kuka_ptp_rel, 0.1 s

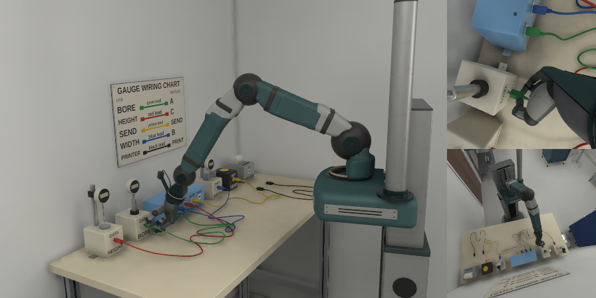R joints -5 57 91 5 132, 716 73 43, 68 51 -53, -15 -61 -78, 4, tips 18 34 106, 18 60 108, 6 46 62. Torso joints 699. Base. Camera 9 1314 626, 32 -92 -22, -95 -32 -3

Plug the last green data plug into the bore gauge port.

GRIP(0.0)
SET_thumb({thumb_x -0.1, thumb_y 3.0, thumb_z -1.0})
SET_index({index_x 1.0, index_y -1.9, index_z -1.0})
